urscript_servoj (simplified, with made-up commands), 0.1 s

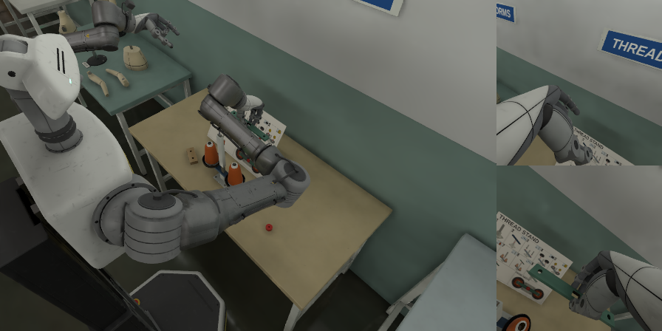R joints 63 18 -63 107 29 -105 86, 611 71 423, 0 -1 -100, 100 -5 0, 17, tips 15 31 135, 26 63 136, 7 63 135, -11 46 60. L joints -12 86 20 134 54 -53 111, 562 430 630, 51 -57 -64, -74 -67 0, 44, tips 12 -9 134, 17 -92 135, 7 -47 81, -11 -44 71. Torso joints 926. Base. Camera 34 -553 1192, 43 47 -77, 74 -68 0
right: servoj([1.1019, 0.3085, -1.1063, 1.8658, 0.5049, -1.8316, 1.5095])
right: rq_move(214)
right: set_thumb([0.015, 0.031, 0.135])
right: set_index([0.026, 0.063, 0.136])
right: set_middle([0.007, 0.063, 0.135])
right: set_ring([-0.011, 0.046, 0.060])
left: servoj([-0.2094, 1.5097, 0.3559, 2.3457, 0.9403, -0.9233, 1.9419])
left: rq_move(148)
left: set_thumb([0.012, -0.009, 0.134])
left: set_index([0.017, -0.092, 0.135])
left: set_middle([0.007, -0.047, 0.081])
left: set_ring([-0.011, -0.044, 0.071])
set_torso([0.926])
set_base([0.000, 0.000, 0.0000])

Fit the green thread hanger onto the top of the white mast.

right: servoj([1.1185, 0.2159, -1.1838, 1.7956, 0.4760, -1.8023, 1.5713])
right: rq_move(250)
right: set_thumb([0.016, 0.053, 0.128])
right: set_index([0.024, 0.052, 0.132])
right: set_middle([0.007, 0.054, 0.131])
left: servoj([-0.2081, 1.5106, 0.3554, 2.3465, 0.9404, -0.9236, 1.9433])
left: rq_move(147)
left: set_thumb([0.012, -0.010, 0.134])
left: set_index([0.017, -0.091, 0.135])
left: set_ring([-0.011, -0.044, 0.072])
set_base([0.000, 0.000, -0.0002])
